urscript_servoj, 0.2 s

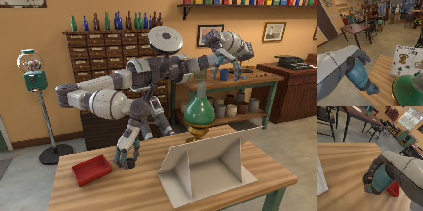R joints 121 78 -86 119 53 -101 106, 652 -517 77, 0 0 -100, 36 -93 0, 45, tips 22 22 153, 30 88 154, 6 88 154. L joints 149 51 -76 130 79 -100 115, 614 111 375, 20 -32 -93, -86 -51 -1, 97, tips 21 1 153, 30 -116 155, 6 -117 154. Torso joints 285. Camera 1325 -767 676, -78 48 -41, 52 85 -1
servoj([2.1091, 1.3688, -1.5004, 2.0689, 0.9246, -1.7636, 1.8422]) # right
rq_move(158) # right
set_thumb([0.022, 0.022, 0.153]) # right
set_index([0.030, 0.088, 0.154]) # right
set_middle([0.006, 0.088, 0.154]) # right
servoj([2.6055, 0.8860, -1.3262, 2.2776, 1.3870, -1.7421, 1.9984]) # left
rq_move(48) # left
set_thumb([0.021, 0.001, 0.153]) # left
set_index([0.030, -0.116, 0.155]) # left
set_middle([0.006, -0.117, 0.154]) # left
set_torso([0.285])

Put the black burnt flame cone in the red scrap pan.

servoj([2.0900, 1.4643, -1.4801, 2.0807, 0.9319, -1.7614, 1.8372]) # right
rq_move(189) # right
set_thumb([0.022, 0.038, 0.151]) # right
set_index([0.030, 0.079, 0.153]) # right
set_middle([0.006, 0.082, 0.153]) # right
servoj([2.6051, 0.8865, -1.3266, 2.2772, 1.3863, -1.7421, 1.9975]) # left
set_thumb([0.022, 0.001, 0.153]) # left
set_index([0.030, -0.117, 0.155]) # left
set_middle([0.005, -0.117, 0.154]) # left
